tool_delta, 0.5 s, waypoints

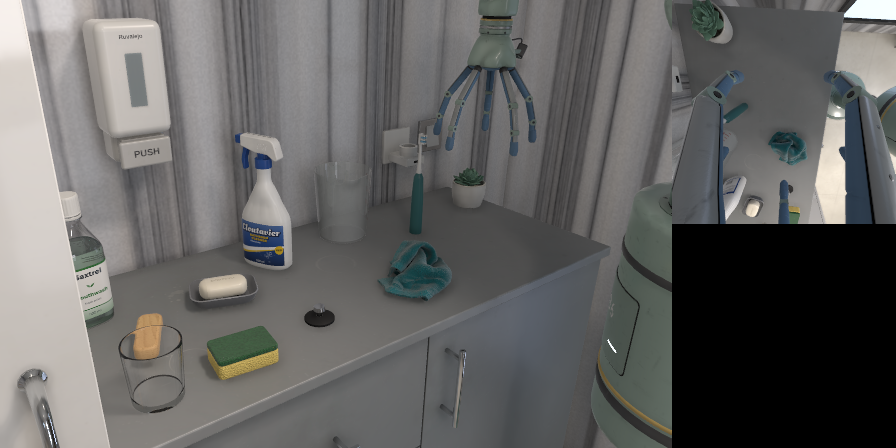R 294 282 1116, -1 100 1, -27 0 -96, 182, tips 0 -99 192, 94 -30 192, 58 80 192, -58 80 192, -94 -30 192. Camera 535, 0 39 92, 100 0 0

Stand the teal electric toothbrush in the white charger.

R458482505508479554464t500516500i479507500m487481500r513481500l521507500
